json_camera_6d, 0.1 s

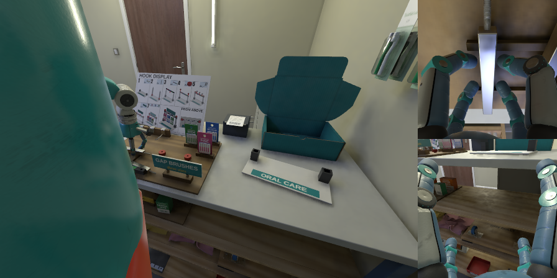R 223 366 190, -7 -55 83, 68 58 44, 126, tips 0 -73 123, 72 0 123, 0 72 123, -72 0 123. L -305 40 618, -14 83 54, 45 54 -71, 36, tips 0 25 124, 25 0 123, 0 -24 123, -25 0 123. Base. Head 57 30. Camera 1226, 0 -86 -50
{"right": {"position": [0.223, 0.366, 0.190], "rotation": [0.729, -0.599, -0.331, 0.680, 0.585, 0.442], "gripper": 0.126, "thumb": [0.000, -0.073, 0.123], "index": [0.072, 0.000, 0.123], "middle": [0.000, 0.072, 0.123], "ring": [-0.072, 0.000, 0.123]}, "left": {"position": [-0.305, 0.040, 0.618], "rotation": [0.883, -0.141, 0.448, 0.449, 0.536, -0.715], "gripper": 0.036, "thumb": [0.000, 0.025, 0.124], "index": [0.025, 0.000, 0.123], "middle": [0.000, -0.024, 0.123], "ring": [-0.025, 0.000, 0.123]}, "base": [0.000, 0.000, 0.000], "head": [0.998, 0.527]}

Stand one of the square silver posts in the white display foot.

{"right": {"position": [0.223, 0.365, 0.190], "rotation": [0.729, -0.599, -0.331, 0.680, 0.585, 0.442], "gripper": 0.126, "thumb": [0.000, -0.073, 0.123], "index": [0.072, 0.000, 0.123], "middle": [0.000, 0.072, 0.123], "ring": [-0.072, 0.000, 0.123]}, "left": {"position": [-0.305, 0.040, 0.618], "rotation": [0.883, -0.141, 0.448, 0.449, 0.536, -0.715], "gripper": 0.021, "thumb": [0.000, 0.019, 0.123], "index": [0.017, 0.000, 0.123], "middle": [0.000, -0.017, 0.123], "ring": [-0.019, 0.000, 0.123]}, "base": [0.000, 0.000, 0.000], "head": [0.996, 0.527]}
